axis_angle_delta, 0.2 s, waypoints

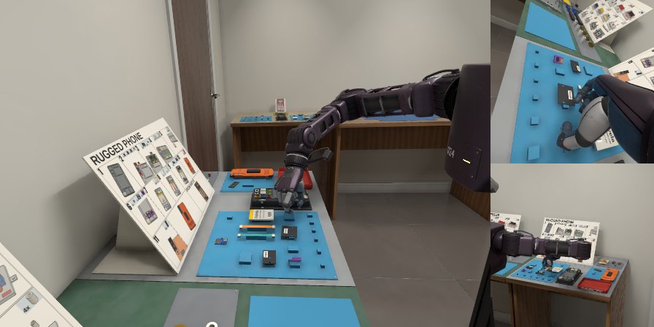R 440 -89 39, -13 9 -99, 47 88 2, 21, tips 13 16 90, 14 63 91, 5 37 62, -8 34 55, -18 33 50. Base. Camera 432 606 411, 18 -93 -32, -98 -18 -4

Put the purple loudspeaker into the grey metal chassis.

position: -0.1 2.4 0.0; rotation: 0.19 0.18 -0.96 9.8; gripper: 2.1; thumb: 0.0 0.0 0.0; index: 0.0 0.0 0.0; middle: 0.0 0.0 0.0; ring: 0.0 0.0 0.0; little: 0.0 0.0 0.0
base: 0.0 0.0 0.0
